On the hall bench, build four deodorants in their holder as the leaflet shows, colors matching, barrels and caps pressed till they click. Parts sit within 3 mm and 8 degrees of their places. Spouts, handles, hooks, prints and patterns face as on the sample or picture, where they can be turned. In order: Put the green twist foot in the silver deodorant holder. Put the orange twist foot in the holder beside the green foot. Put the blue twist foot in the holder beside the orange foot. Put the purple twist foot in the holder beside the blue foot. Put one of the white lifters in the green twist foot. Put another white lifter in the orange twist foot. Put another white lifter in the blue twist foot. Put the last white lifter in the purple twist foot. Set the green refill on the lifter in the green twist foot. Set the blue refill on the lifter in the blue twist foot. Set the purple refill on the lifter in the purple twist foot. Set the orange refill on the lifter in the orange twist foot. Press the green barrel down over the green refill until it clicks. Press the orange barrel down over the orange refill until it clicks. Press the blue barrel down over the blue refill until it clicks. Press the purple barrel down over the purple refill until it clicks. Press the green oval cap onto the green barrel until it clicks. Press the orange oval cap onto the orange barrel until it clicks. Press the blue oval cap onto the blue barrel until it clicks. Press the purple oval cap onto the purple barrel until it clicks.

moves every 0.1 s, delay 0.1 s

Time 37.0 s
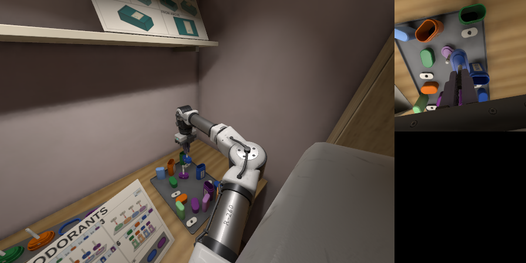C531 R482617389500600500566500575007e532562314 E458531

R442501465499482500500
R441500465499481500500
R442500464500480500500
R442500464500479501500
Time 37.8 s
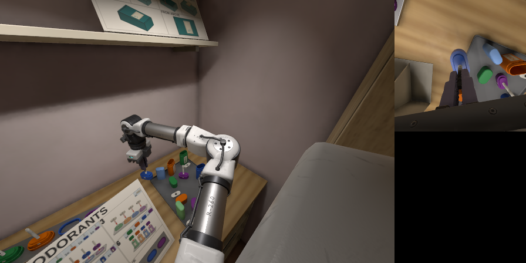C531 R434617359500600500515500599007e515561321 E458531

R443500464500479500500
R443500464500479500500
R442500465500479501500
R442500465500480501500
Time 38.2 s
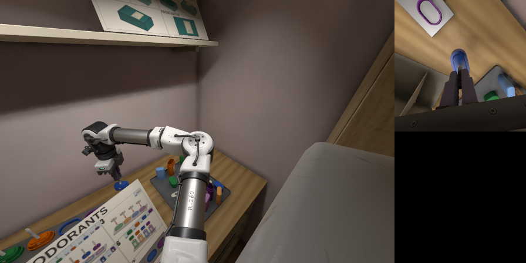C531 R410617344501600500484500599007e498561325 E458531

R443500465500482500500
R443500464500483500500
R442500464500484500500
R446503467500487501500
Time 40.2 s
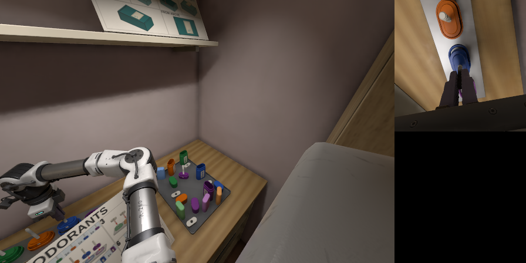C531 R366639317500600500443500582007e455573322 E458531

R500510499
R500508500
hold
hold
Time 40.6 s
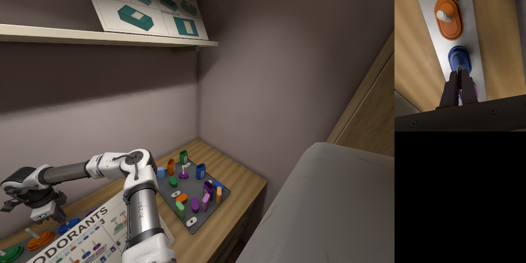C531 R365642317500600500443500582007e455575322 E458531

R500503501500501500516
hold
hold
hold
R500497500
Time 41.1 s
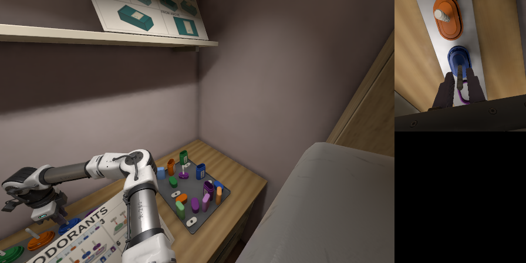C531 R365643317500600500443500582023e455575322 E458531

R500486499
R501475500
R507471505
R516474511500501500500
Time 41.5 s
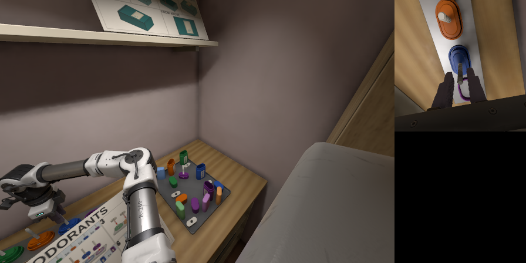C531 R366638317500600500443500582023e455573322 E458531

R531483521500504500500
R545492529500506500500
R553498535500508500500
R554499536500509500500
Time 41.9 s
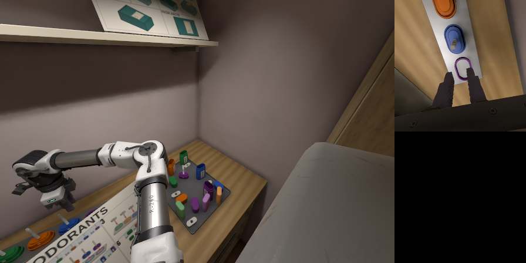C531 R378631325500600500447500585023e467568325 E458531

R555500536500511500500
R555500535499511500500
R556500535499511499500
R556500535500512499500
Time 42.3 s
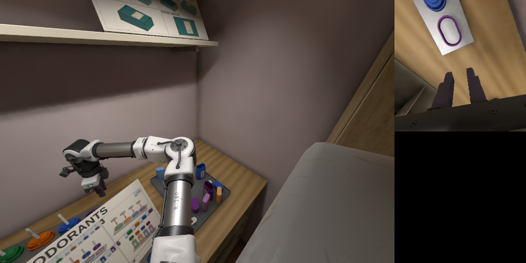C531 R400630339499600500460500592023e490567327 E458531

R556500534500513500500e545502494
R556500533500513500500e543503492
R556500533500512500500
R557500534500512499500
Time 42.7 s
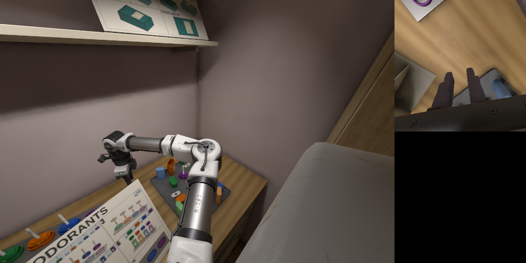C531 R424630353499600500477500597023e509567325 E458531

R557500533500512499500
R557501532500511499500
R557501532500510500500
R557502532500509500500
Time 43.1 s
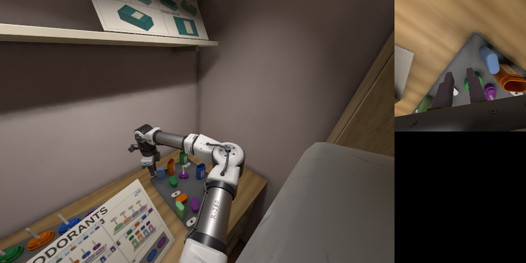C531 R447630367500600500494500600023e523567320 E458531

R557503531501509500500
R554504529501507499500
R544503523500505499500
R531503517
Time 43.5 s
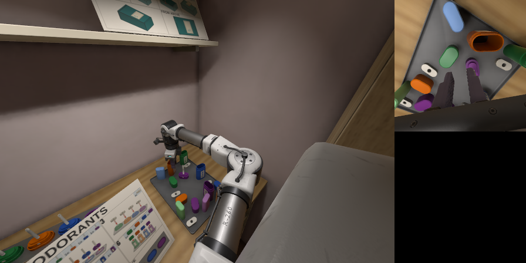C531 R471631380500600500507500600023e533569315 E458531

R516502509500501500500
hold
hold
hold
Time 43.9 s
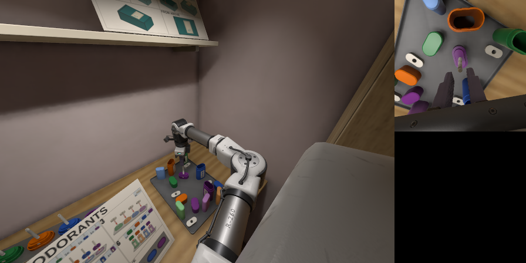C531 R479632384500600500509500600023e535570314 E458531

hold
R500508500
R500517499
R500524499
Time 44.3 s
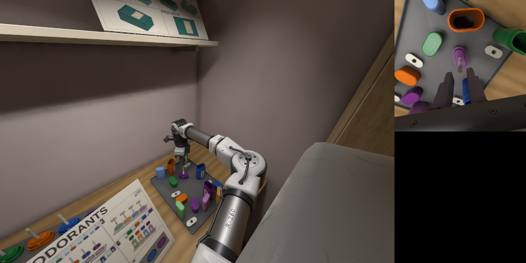C531 R479633384500600500509500600023e535570314 E458531

R501524500
R501521500
R500515500
R500508500
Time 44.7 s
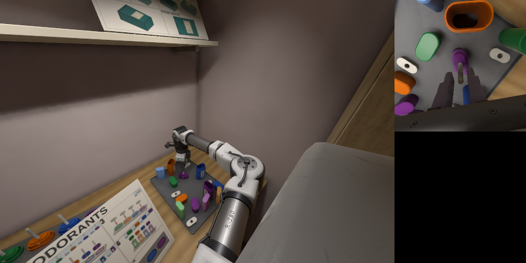C531 R479643384500600500509500600023e535575315 E458531

R500503500
hold
hold
R500500500500500500484
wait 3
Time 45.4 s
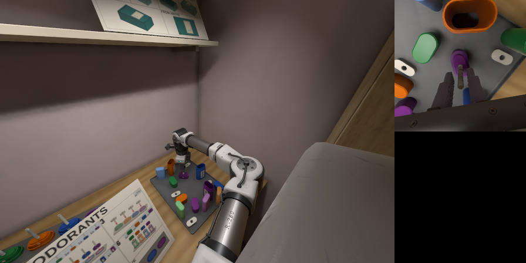C531 R479645384500600500509500600023e535576315 E458531

hold
hold
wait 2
R500493500
R500481500
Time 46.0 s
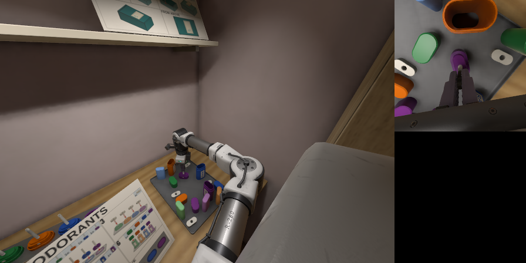C531 R479645384500600500509500600007e535576315 E458531

R498465499500499500500
R495451497500497500500
R489448494500495500500
R480456489500494500500
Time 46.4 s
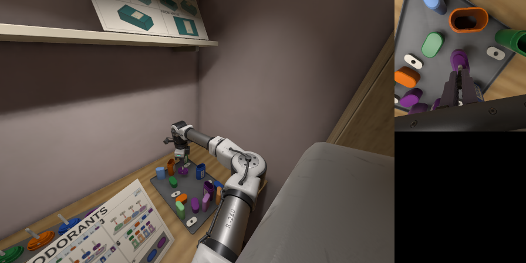C531 R478632384500600500507500600007e535569314 E458531

R468472482500493500500
R457487476500492500500
R450496471500491500500
R446500469500489500500
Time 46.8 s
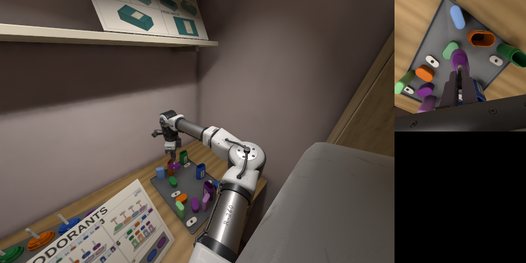C531 R466619377500600500497500600007e531562315 E458531

R445500468500488500500
R444500468499488500500
R444500468499488500500
R444500468500487501500
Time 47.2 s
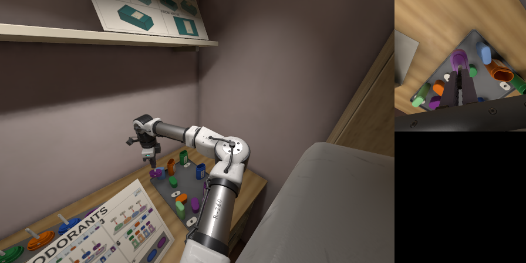C531 R444619364500600500481500598007e521561319 E458531

R444500468500487501500
R444500467500488500500
R444500467500488500500
R444500468500489500500
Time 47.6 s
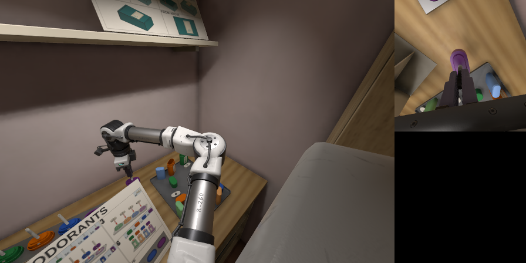C531 R420619350500600500463500593007e506560324 E458531

R444500468500490501500
R444500468500490501500
R449503470500491500500
R455509474500493500500
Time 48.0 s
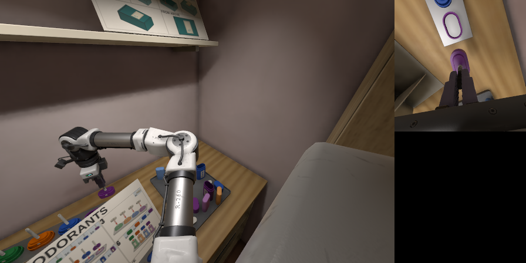C531 R397619337500600500450500586007e486561326 E458531

R468520481500496500500
R483532491500498501500
R495538497
R500535500
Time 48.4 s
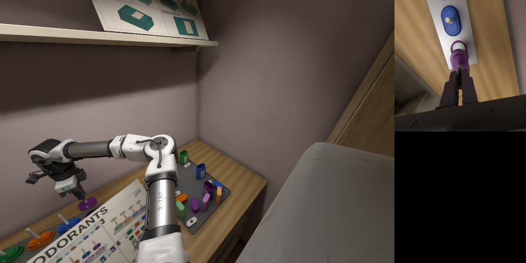C531 R383627329500600500443500582007e473565326 E458531

R500524500
R500511500
hold
hold
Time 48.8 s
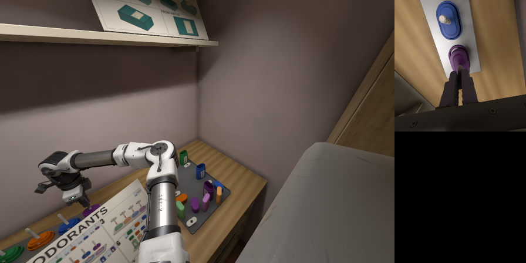C531 R383637329500600500443500582007e472570326 E458531

hold
R501503500
R501507500500499500500
R501509500
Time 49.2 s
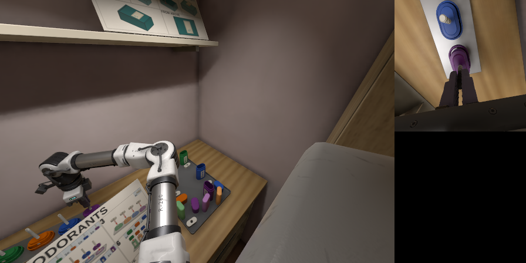C531 R383638329500600500443500582007e473570326 E458531

R500509500
R500509500
R500509500
hold
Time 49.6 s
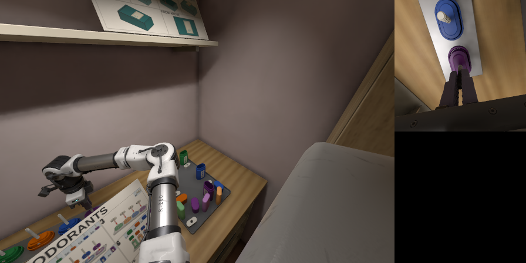C531 R383642329500600500443500582007e473572327 E458531

R500502500
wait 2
R500502500500500499526
hold
R501502500500500500500
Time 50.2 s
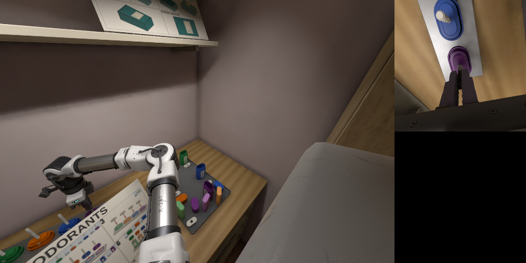C531 R383642329500600500443500582007e472573327 E458531

hold
hold
hold
hold
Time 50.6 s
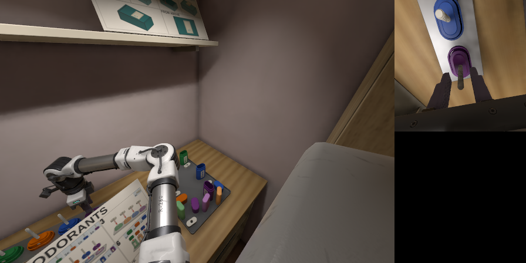C531 R383643329500600500443500582033e473573327 E458531

hold
R500492500
R500480500
R504472503500502500500
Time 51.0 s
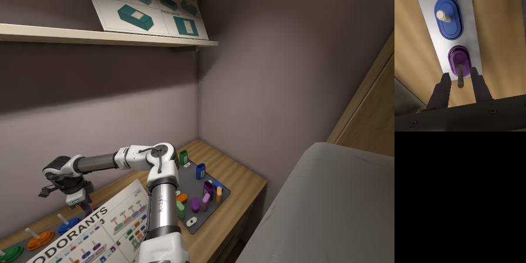C531 R383641329500600500443500582033e473572327 E458531

R511471510500506500500
R523478521500515500500
R538488534500525500500
R549496540500534500500e544498502
